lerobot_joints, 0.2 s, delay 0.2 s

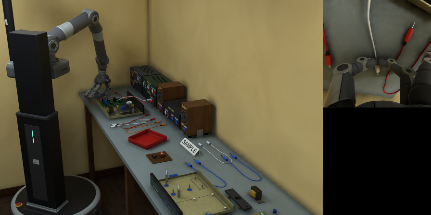R joints 16 66 12 93 -30 31 -151, 593 -53 806, -6 4 -100, -88 47 7, 0, tips 0 -13 158, 30 125 157, 0 10 161, -30 123 158. Torso joints 920. Base. Camera -2004 -1590 1860, 87 35 -36, 37 -93 0
{"j1.pos": 16.2, "j2.pos": 66.3, "j3.pos": 12.3, "j4.pos": 92.5, "j5.pos": -30.1, "j6.pos": 31.4, "j7.pos": -150.6, "grip.pos": 0, "thumb_x.pos": 0.0, "thumb_y.pos": -13.1, "thumb_z.pos": 158.5, "index_x.pos": 30.3, "index_y.pos": 124.9, "index_z.pos": 156.9, "middle_x.pos": 0.0, "middle_y.pos": 9.7, "middle_z.pos": 161.2, "ring_x.pos": -30.3, "ring_y.pos": 123.4, "ring_z.pos": 158.2, "t1.pos": 920.4, "forward.pos": 0.0, "left.pos": 0.0, "turn_left.pos": 0.0}

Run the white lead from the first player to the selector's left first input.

{"j1.pos": 16.4, "j2.pos": 64.8, "j3.pos": 12.6, "j4.pos": 93.5, "j5.pos": -30.2, "j6.pos": 32.0, "j7.pos": -150.8, "grip.pos": 0, "thumb_x.pos": 0.0, "thumb_y.pos": -9.1, "thumb_z.pos": 156.5, "index_x.pos": 30.3, "index_y.pos": 117.9, "index_z.pos": 162.7, "middle_x.pos": 0.0, "middle_y.pos": 2.5, "middle_z.pos": 156.7, "ring_x.pos": -30.3, "ring_y.pos": 118.6, "ring_z.pos": 163.0, "t1.pos": 920.4, "forward.pos": 0.0, "left.pos": 0.0, "turn_left.pos": 0.0}
